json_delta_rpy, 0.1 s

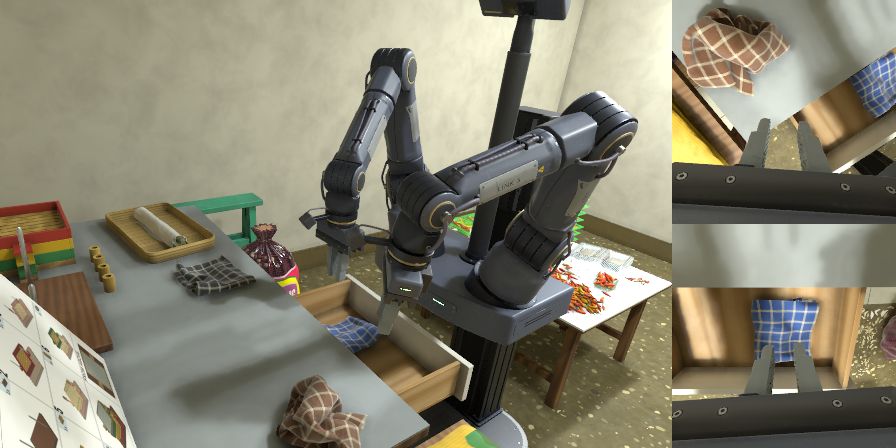R 408 -57 874, 0 0 -100, 6 -100 0, 20. L 518 216 950, 5 -19 -98, -63 -77 11, 29. Base. Camera 997 675 1390, -57 -72 -39, -80 59 7

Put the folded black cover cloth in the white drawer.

{"right": {"position": {"x": 8.9, "y": -9.4, "z": 1.3}, "rotation": {"roll": 0.0, "pitch": 0.1, "yaw": 3.5}, "grip": 0.38}, "left": {"position": {"x": 2.0, "y": -9.9, "z": -2.0}, "rotation": {"roll": -0.9, "pitch": 0.6, "yaw": 1.3}, "grip": 0.46}}
